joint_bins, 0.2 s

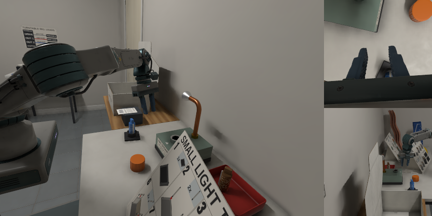R joints 56 64 95 103 -79 95 -59, 572 -82 193, 13 -26 -96, -96 -28 -6, 34. Torso joints 456. Camera 330 -661 462, 43 82 -38, 90 -44 7

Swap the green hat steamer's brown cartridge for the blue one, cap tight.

120 131 135 135 147 128 150 79 129
